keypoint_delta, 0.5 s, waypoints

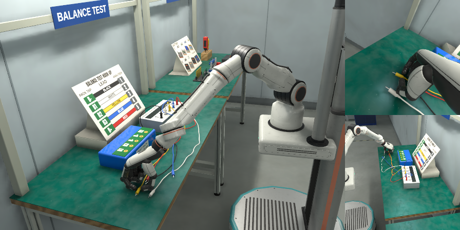R -172 759 946, -5 98 -21, -97 1 26, 6, tips 24 47 154, 25 86 156, 9 61 105, -14 57 94, -31 56 85. Base. Camera 756, -2 42 91, 100 5 0

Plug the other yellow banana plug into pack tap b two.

R501502500495501501505501499t500504501i500495501m500500500r500500500l501500500 B500500500
